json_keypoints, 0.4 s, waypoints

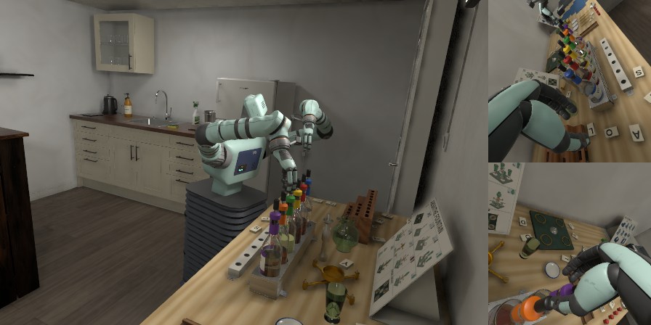R 637 -442 1138, 1 4 -100, 81 -59 -2, 32, tips 12 18 105, 18 62 105, 3 62 105. L 409 61 1160, 0 0 -100, -62 78 0, 32, tips 13 -17 105, 18 -62 105, 3 -62 106. Base. Camera 1117 -1240 1448, -61 75 -25, 76 65 6
{"right": {"points": [636.3, -446.8, 1257.4, 616.6, -426.4, 1138.0, 658.2, -456.9, 1137.0], "thumb": [12.0, 17.5, 104.6], "index": [18.3, 61.6, 105.2], "middle": [3.3, 61.7, 105.2]}, "left": {"points": [409.5, 61.0, 1279.9, 393.2, 81.2, 1159.9, 425.6, 40.3, 1159.9], "thumb": [12.6, -17.2, 104.8], "index": [18.1, -61.9, 105.4], "middle": [3.0, -62.2, 105.5]}, "base": [0.0, 0.0, 0.000]}

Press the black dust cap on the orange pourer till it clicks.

{"right": {"points": [641.8, -445.9, 1245.0, 620.9, -430.1, 1125.1, 662.3, -460.5, 1124.9], "thumb": [12.2, 17.4, 104.6], "index": [18.2, 61.0, 105.9], "middle": [3.3, 61.2, 105.3]}, "left": {"points": [408.7, 61.2, 1280.2, 392.5, 81.3, 1160.2, 424.9, 40.4, 1160.2], "thumb": [12.4, -17.5, 104.8]}}
